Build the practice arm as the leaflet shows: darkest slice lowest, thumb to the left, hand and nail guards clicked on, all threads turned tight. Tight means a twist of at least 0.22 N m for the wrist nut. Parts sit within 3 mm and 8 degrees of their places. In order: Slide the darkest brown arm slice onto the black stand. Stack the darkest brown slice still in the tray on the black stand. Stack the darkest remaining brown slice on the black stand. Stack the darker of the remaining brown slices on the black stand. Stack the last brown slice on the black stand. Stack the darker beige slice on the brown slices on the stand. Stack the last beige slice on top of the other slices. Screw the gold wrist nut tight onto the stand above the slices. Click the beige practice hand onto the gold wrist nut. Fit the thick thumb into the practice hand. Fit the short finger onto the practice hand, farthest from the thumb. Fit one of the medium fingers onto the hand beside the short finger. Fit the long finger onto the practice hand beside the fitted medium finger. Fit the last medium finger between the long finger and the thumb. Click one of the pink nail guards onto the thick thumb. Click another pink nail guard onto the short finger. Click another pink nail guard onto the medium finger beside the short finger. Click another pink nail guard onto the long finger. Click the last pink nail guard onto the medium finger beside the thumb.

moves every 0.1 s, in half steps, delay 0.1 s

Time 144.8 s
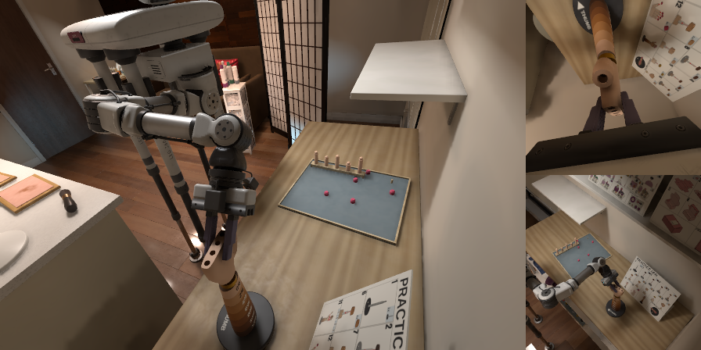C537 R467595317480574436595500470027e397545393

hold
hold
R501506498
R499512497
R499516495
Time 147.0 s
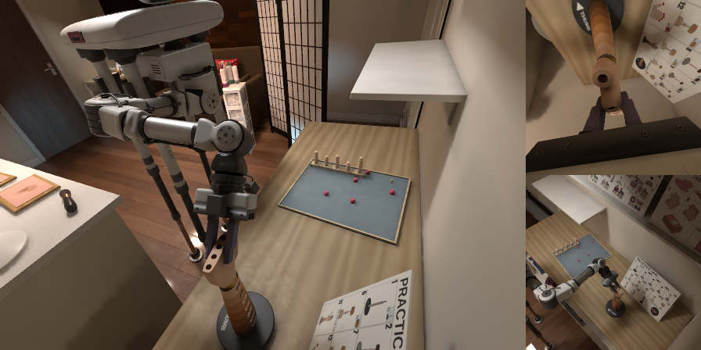C537 R467597317480573435595500470027e397547392

R499526495
R500518496
R499510497
R500502500
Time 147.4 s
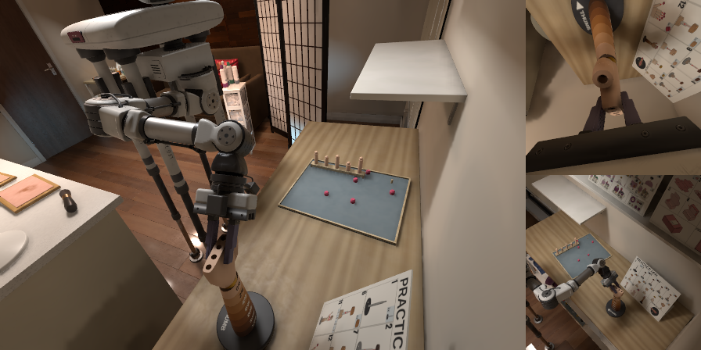C537 R467598317479573435595500470027e397547392

R502496501
R502494501
hold
hold
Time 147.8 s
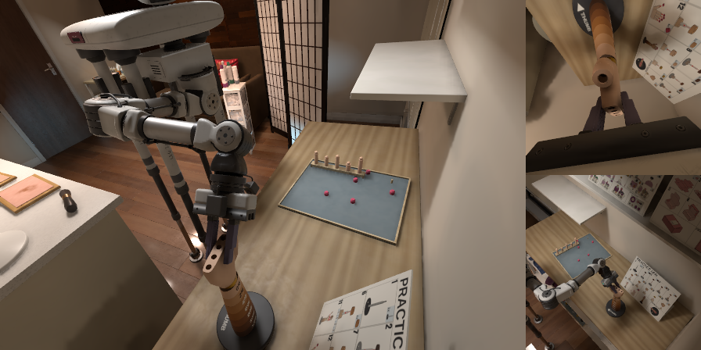C537 R467598317480574436595500470028e397547392

R502494501498500499511
hold
hold
hold
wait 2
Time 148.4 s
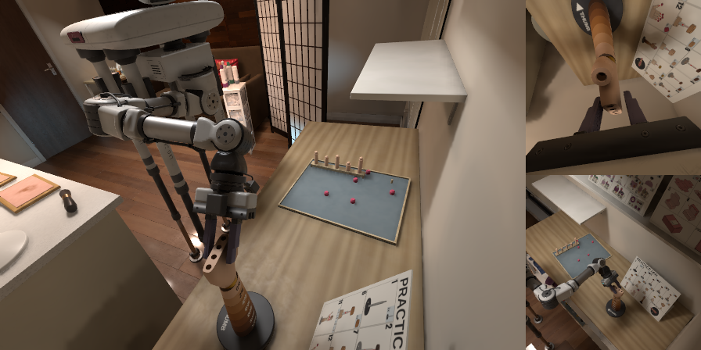C537 R467597317480574435595500470039e397547393

hold
hold
R499502502
hold
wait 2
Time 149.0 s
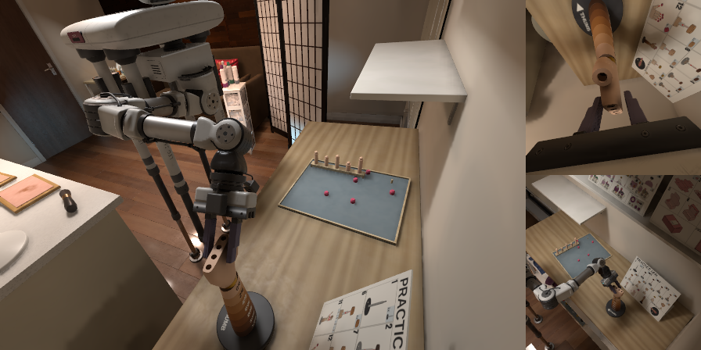C537 R467597318480574435595500470038e396547393

R507476520
R515456544503500499495
R530458571507502497500
R542480586509504496500
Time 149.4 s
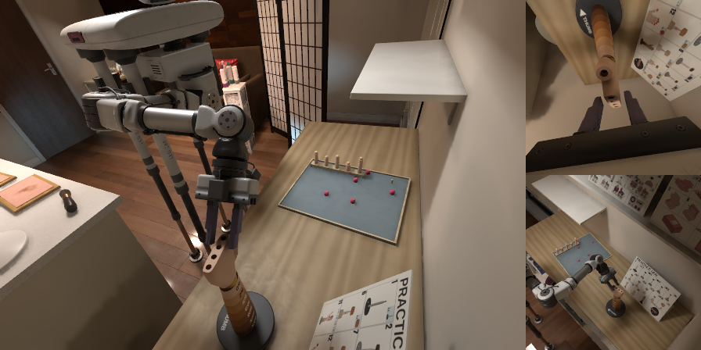C537 R469591324480574436595499470038e396544394

R553510590510504495500e523502488
R557536588513504494500
R557552583513504494500
R558558582513504494500
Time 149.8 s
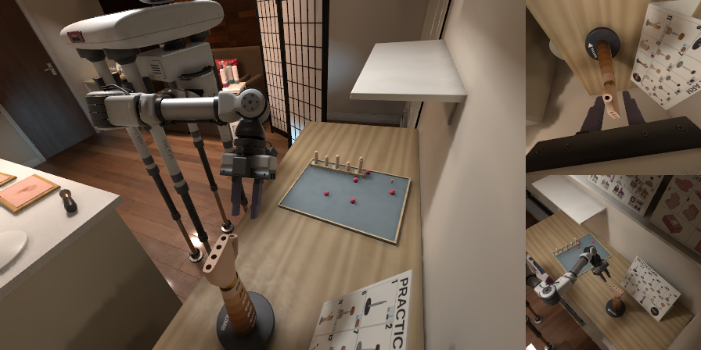C537 R480594342482580443595498467033e401543392

R559560580513504494500
R560560578513502494500
R559560577513502494500e553538478
R558560579513504494500e553546478
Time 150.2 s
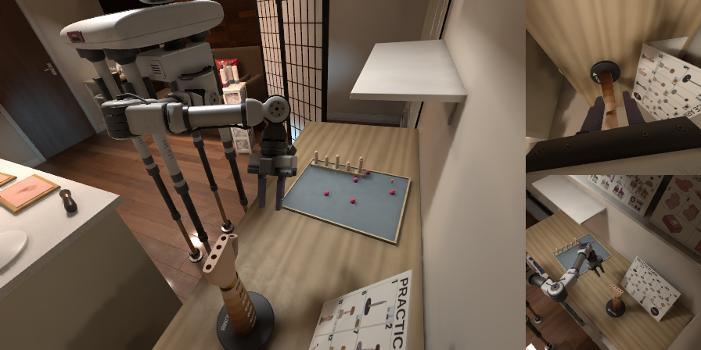C537 R493607359484585450594497465033e410548387

R560560578513504494500
R560558578512504496500
R560556578512504496500
R561554581511504493500
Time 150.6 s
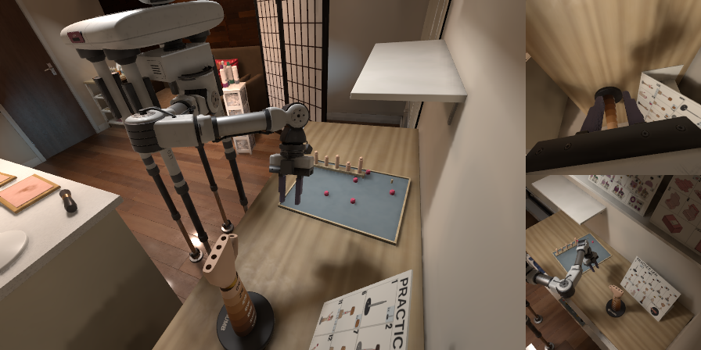C537 R505619376486590458592497462033e423557383

R561552581511504493500
R563550582513504494500e571544498
R563548582513502494500e575550503
R564546585513502494500
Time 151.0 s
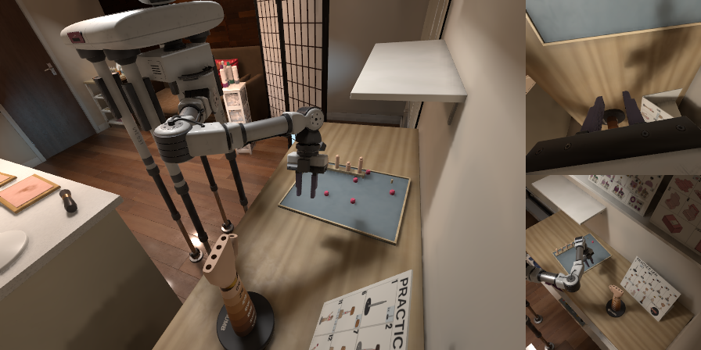C537 R518630393489594467591496459033e438565382

R564542585513504494500
R565542586512504496500
R565538586512504496500
R566534588513504494500
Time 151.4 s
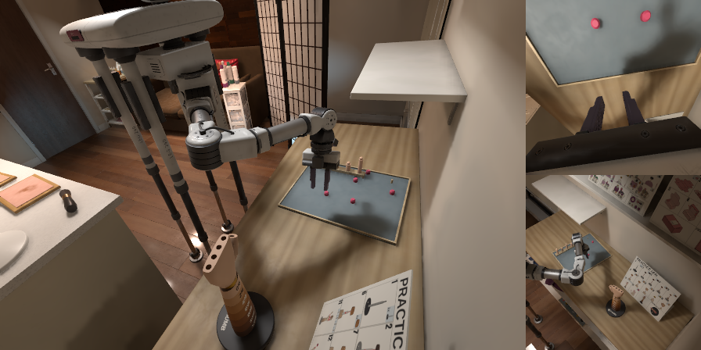C537 R532639411491596475590497456033e454573384

R566530588513504494500e570540528
R566528588513504494500
R566524588513504494500
R568520589513504494500
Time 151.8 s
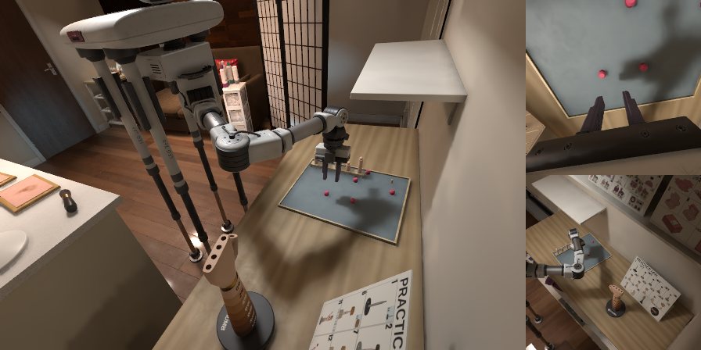C537 R545645429494599484588498453033e470581390

R567518591512504496500
R567516591512504496500
R567512591512504496500e566526553
R565508590513504494500
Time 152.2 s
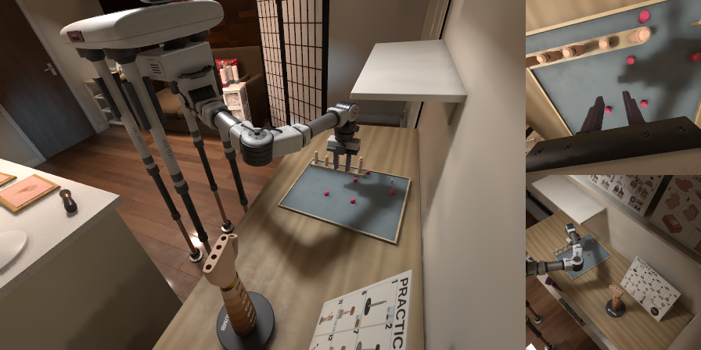C537 R559649448496600493587500450033e485585400

R556504578510504495500
R545500562509502496500
R525500536
hold
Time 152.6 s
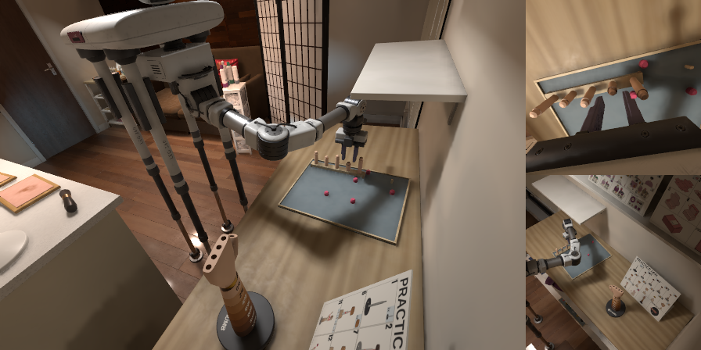C537 R570650463499600500585501448033e496589410

hold
hold
hold
hold
hold
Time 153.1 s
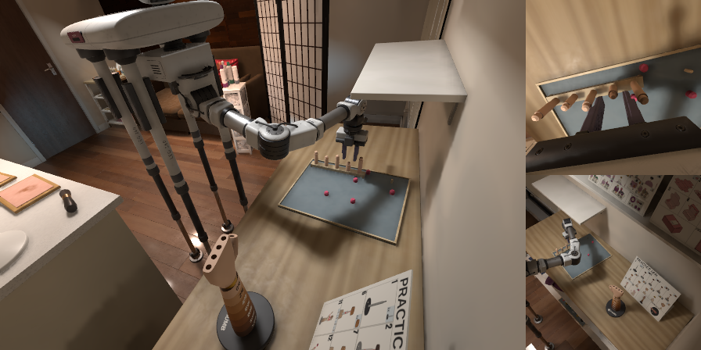C537 R570650464499600501586501448033e497589411

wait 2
R498522499
R497544501498500499500
R497554501
R499546502
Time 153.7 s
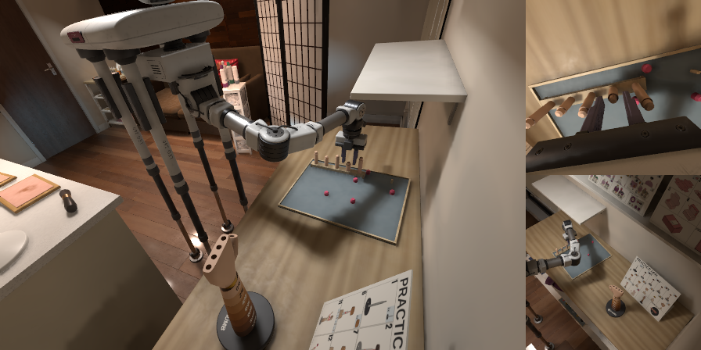C537 R570656464500600500586500448033e497591412

R500528500
R500510500
hold
R500500500500500500467
R500500500
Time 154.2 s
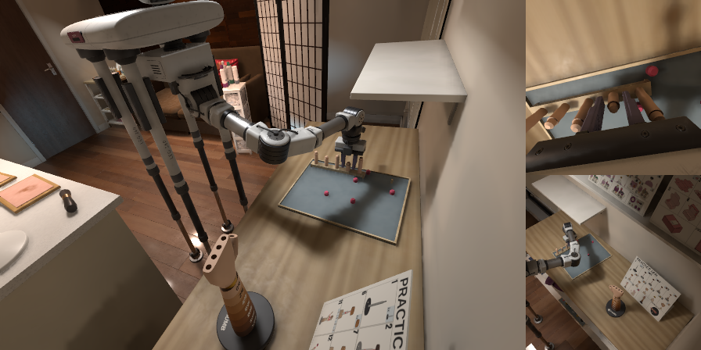C537 R570661464500600500586500448033e496593412

hold
hold
hold
hold
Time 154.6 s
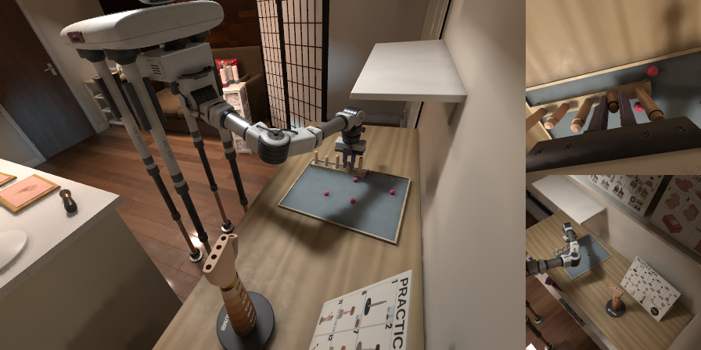C537 R570661464500600500586500448018e496593412

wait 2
R500474500
R497448498
R477432488497502501500
R450432475493502503500
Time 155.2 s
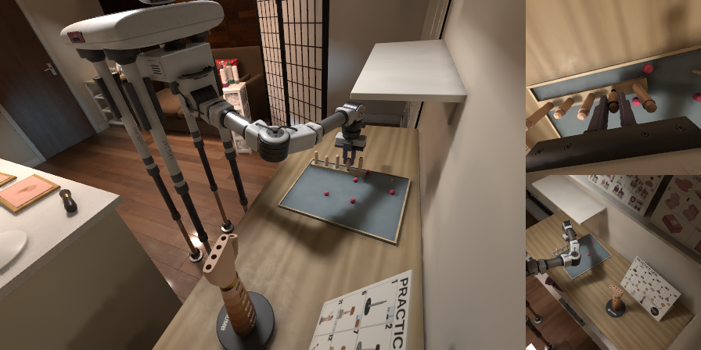C537 R569654464500600500585500448018e496591411

R429436460491502504500e458472454
R416442450491502504500
R410450444491504504500
R408454440491504504500
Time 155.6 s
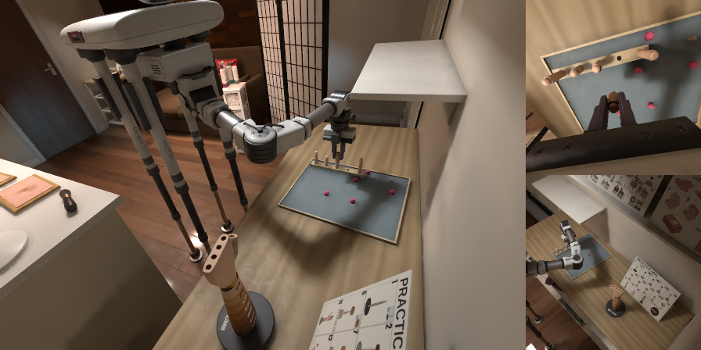C537 R554641455499600494585498447018e488585402

R407456437490502505500e425438446
R407456437490502505500e420432450
R408458436490502505500e418442458
R409458434491504504500e408430463
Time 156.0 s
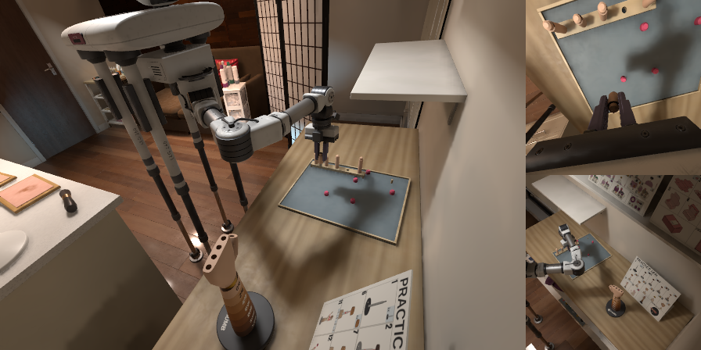C537 R535631442496599487584496445018e472574391

R408460431489504503500e402430469
R408462431488504504500
R411462430490502505500
R412460429491502504500e388430496
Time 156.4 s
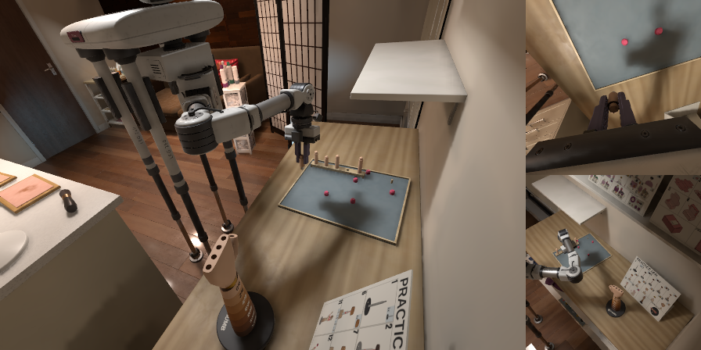C537 R516623428494598479582493444018e452562384

R413460427491502504500e383426505
R414460425491502504500
R418462423491504504500
R419462421489504503500
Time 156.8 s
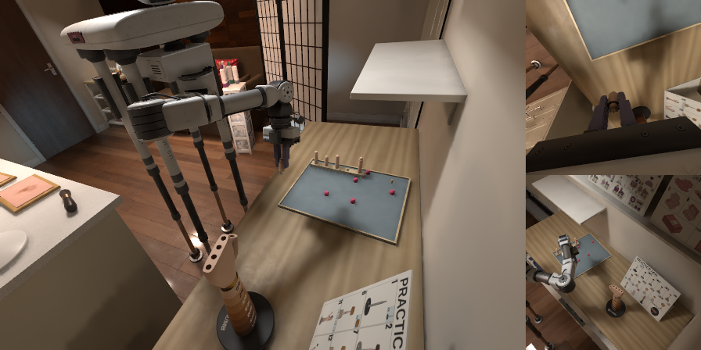C537 R498614412492596473582491443018e427550384

R423462419489502503500
R424460417489502503500
R429460413489504503500
R432460411489504503500
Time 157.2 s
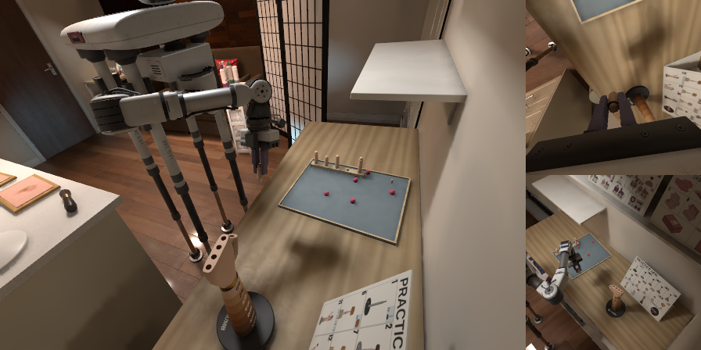C537 R482606395490594466581488442018e403545390

R437462406489502503500
R444462403489502503500
R454462398489502503500e457500525
R466460393489502503500
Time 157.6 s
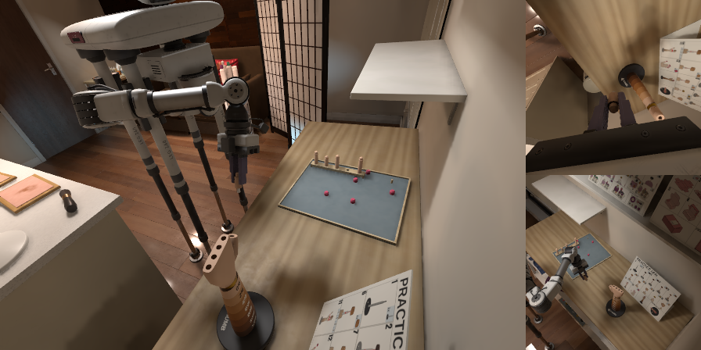C537 R469598375488591460580485442018e387543399

R484464390489502503500
R503466390489502503500
R529470394487502502500
R550474402488502500500e565506462
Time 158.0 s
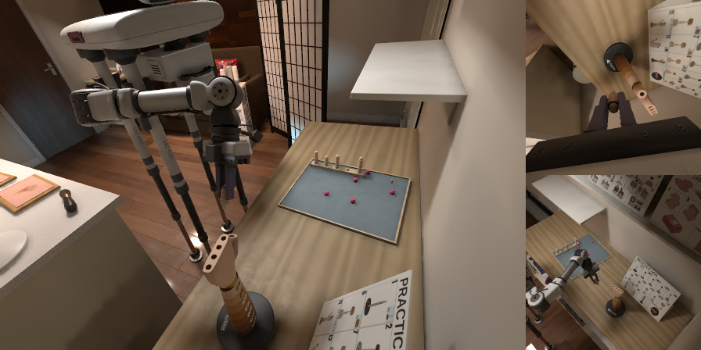C537 R467591352486587454579482442018e386543400

R561482422491502499500e571514459
R557492443e564510466
R538496472496500500500e541502482
R517498491
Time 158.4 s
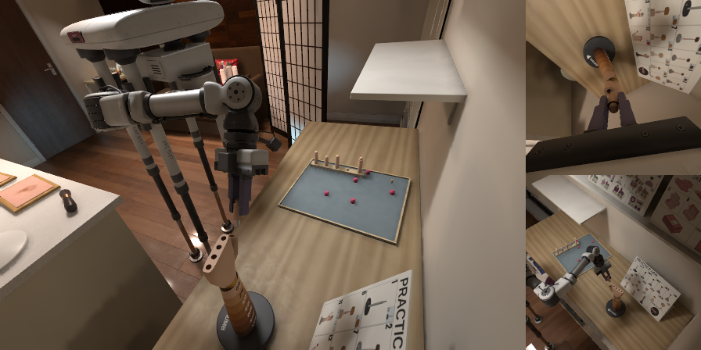C537 R478588337484585450579480441018e399544392

hold
hold
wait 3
R502502501
hold
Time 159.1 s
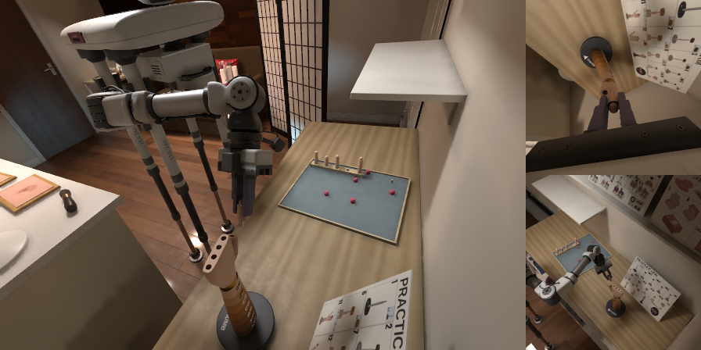C537 R479588337485585449579479442018e401544392

hold
hold
R486504503
R474510505
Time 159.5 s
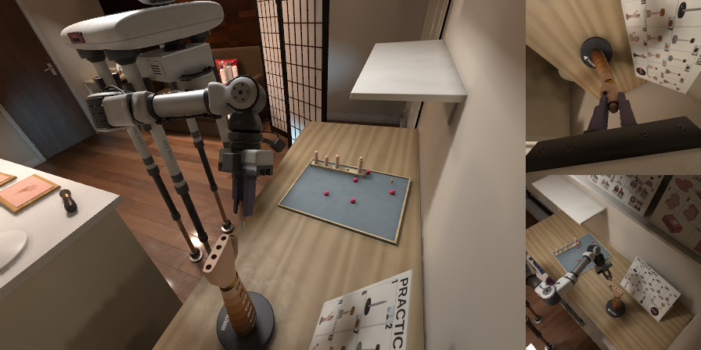C537 R479588337485585449579479442018e401544392

R469516500
R477522496502500501500
R487522490
R495520490
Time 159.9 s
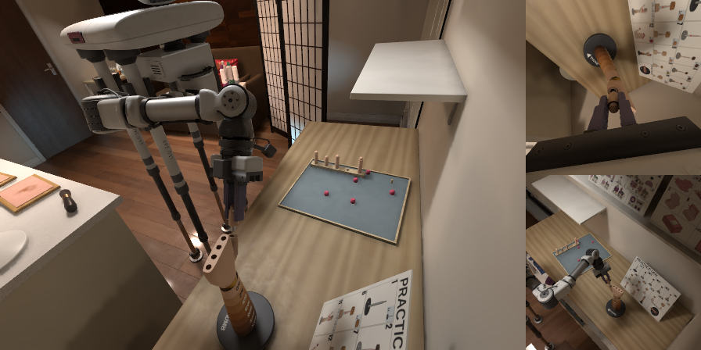C537 R473592337485585450579480442018e396545393

R496522488
R495522485
R496520488
hold
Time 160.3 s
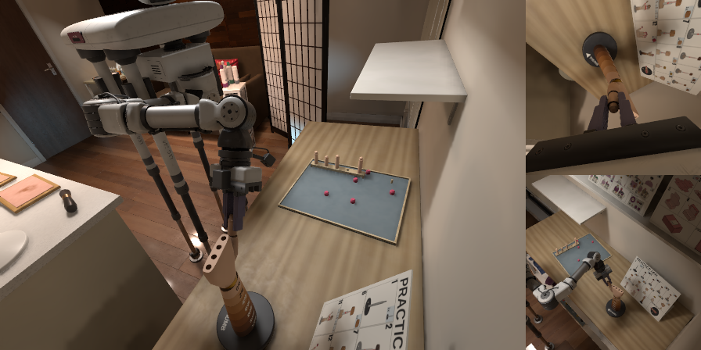C537 R472596334484585450579480442018e396548393

hold
R500502500500500500511
hold
hold
hold
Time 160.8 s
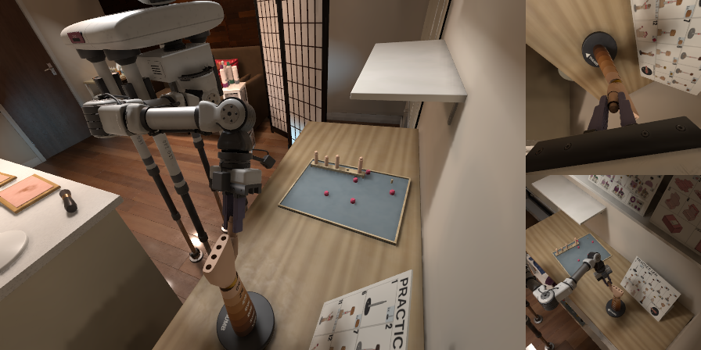C537 R472596334485585449579479442018e395548393

hold
hold
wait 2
R506472517
R514446539502498501500
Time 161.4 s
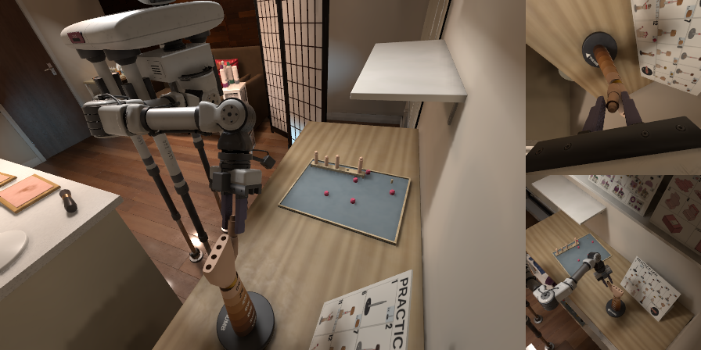C537 R472596335484585450579480442029e395548393

R529448569505494503500
R542472590510492503500
R550500600512490503500e529494490
R553520602514488504500e534506483
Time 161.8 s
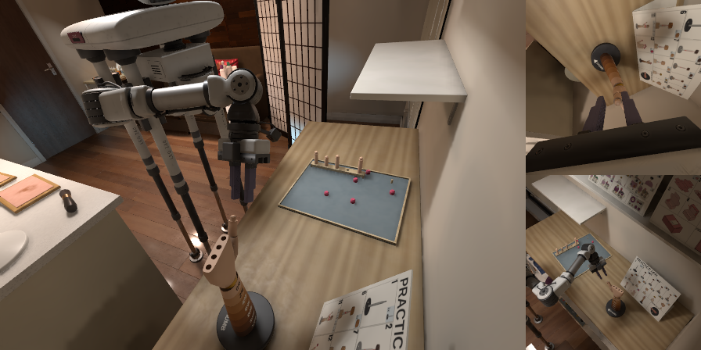C537 R479587350485587452581483444029e398542394

R556534601514488504500
R555540598514488504500
R554544597513488501500
R554546597513488501500
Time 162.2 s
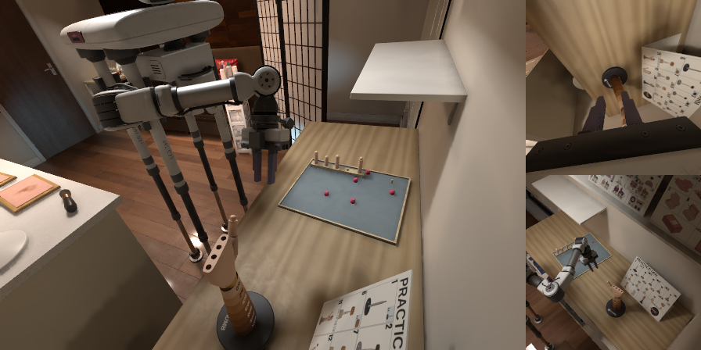C537 R490594371487591460586490451029e406543390

R555548596513488501500
R554548593513488501500
R553550595513488501500e566496491
R553550595513488501500e573492495
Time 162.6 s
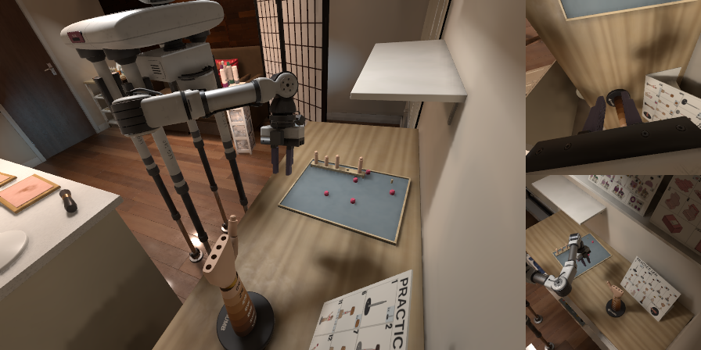C537 R502604391490594467590495458029e419546386

R553550595513486501500
R554552593513486501500
R555554591512488500500
R554552593513488498500
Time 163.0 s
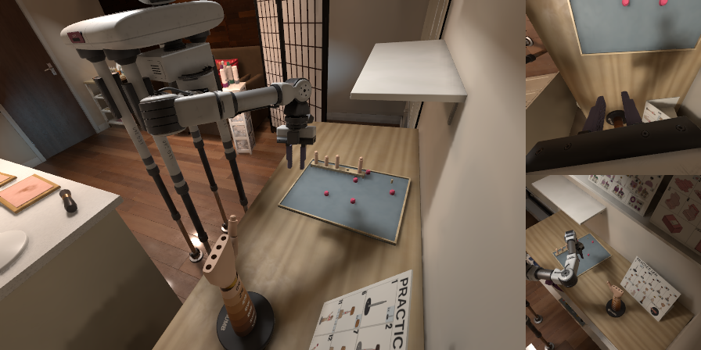C537 R513615410491596474594500466029e436548385

R554552593513488498500
R552552592513486498500
R552552592513486498500
R554552593513486498500e585546521
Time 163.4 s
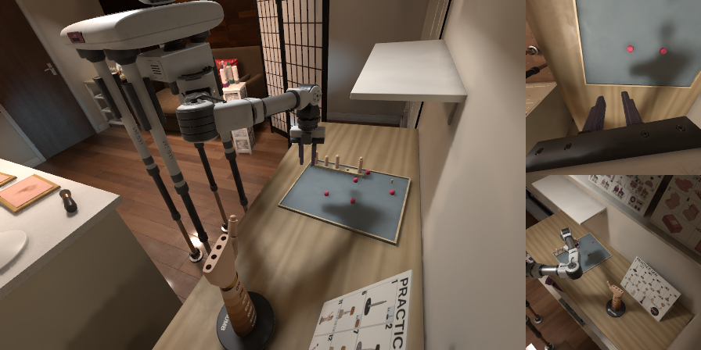C537 R524626430494598482597502475029e454555386

R554550593511488497500e583552524
R554550593511488497500e580548529
R554548593511486497500
R553548595511486497500
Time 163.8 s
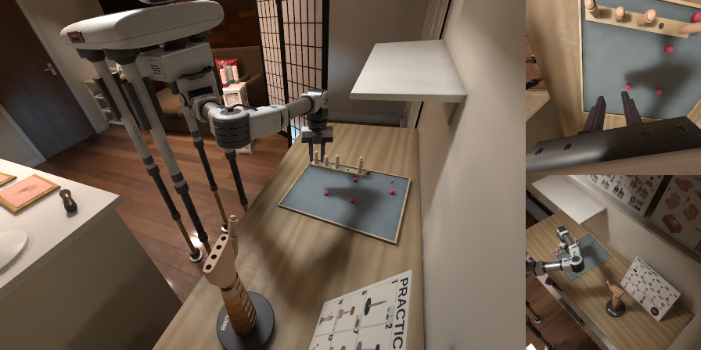C537 R535637449496599489599502484029e472565391

R555544596511486497500
R554542593512486496500
R547532582511488497500
R537522567508492498500
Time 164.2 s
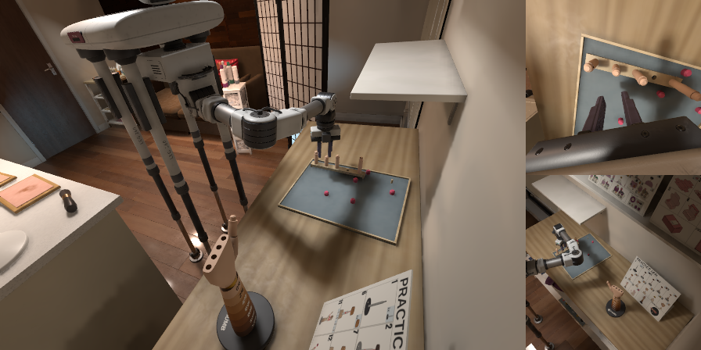C537 R546646469498600497600502495029e488573401

R521512538
R508504514502498497500
hold
hold
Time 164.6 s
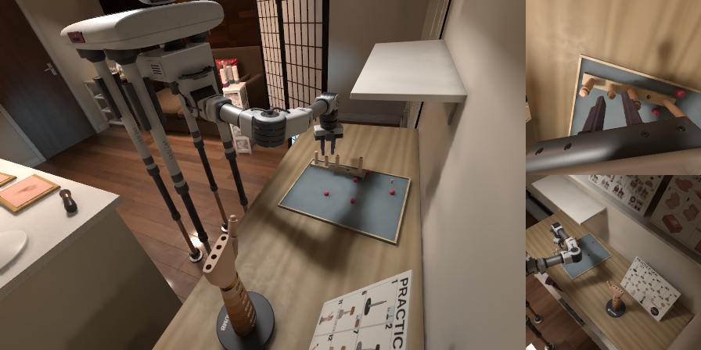C537 R550648476500600500600500498029e495576407

hold
hold
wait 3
R496520500
R492542502502500501500
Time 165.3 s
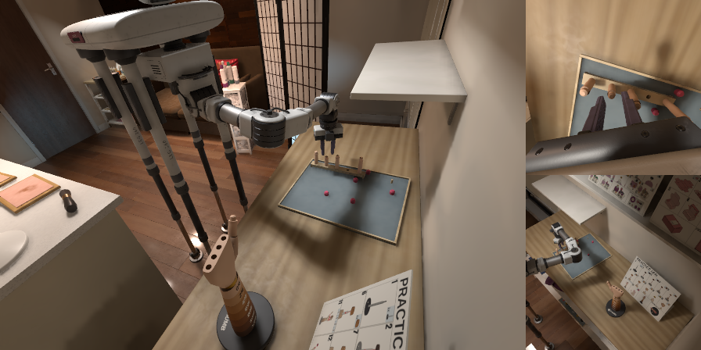C537 R550648476500600500600500498029e494576406

R495552501
R500546500
R500528500
R500510500
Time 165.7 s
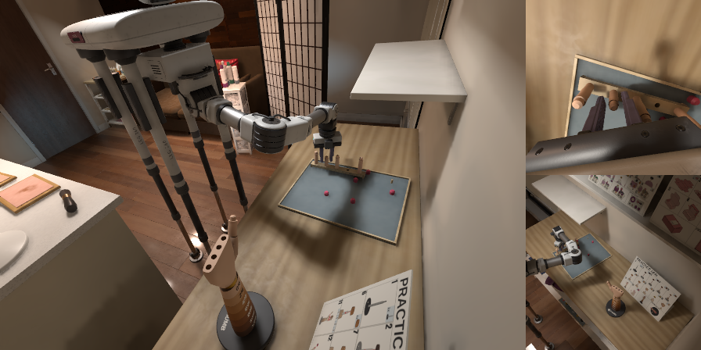C537 R549658476499600500600501498029e494580407

hold
R500500500500500500471
hold
hold
hold
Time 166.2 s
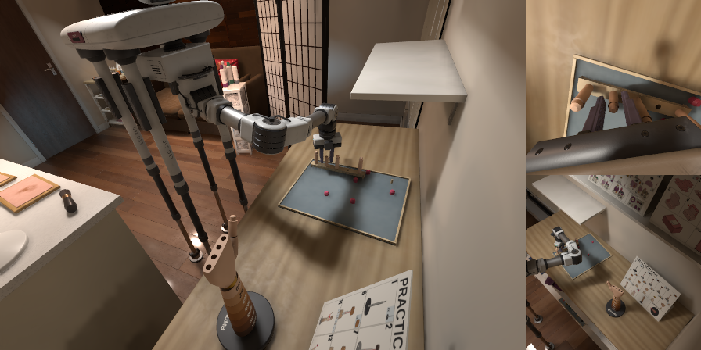C537 R549659476499600500600501498024e494581407

hold
hold
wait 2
R500476500e500496500
R498448499
